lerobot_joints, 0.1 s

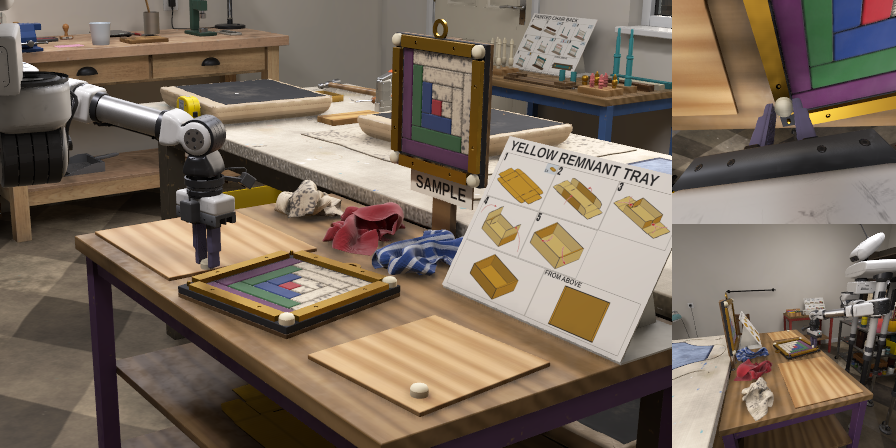R joints -100 97 99 134 91 79 116, 527 195 63, 1 0 -100, 51 -86 1, 25. Torso joints 638. Base. Camera 297 -1573 642, 25 93 -28, 97 -25 0
{"j1.pos": -100.4, "j2.pos": 96.8, "j3.pos": 98.7, "j4.pos": 133.9, "j5.pos": 91.2, "j6.pos": 78.6, "j7.pos": 115.9, "grip.pos": 22, "t1.pos": 637.6, "forward.pos": 0.0, "left.pos": 0.0, "turn_left.pos": 0.0}

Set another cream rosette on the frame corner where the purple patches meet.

{"j1.pos": -101.2, "j2.pos": 96.9, "j3.pos": 99.0, "j4.pos": 135.3, "j5.pos": 91.6, "j6.pos": 78.4, "j7.pos": 115.3, "grip.pos": 0, "t1.pos": 637.6, "forward.pos": 0.0, "left.pos": 0.0, "turn_left.pos": 0.0}
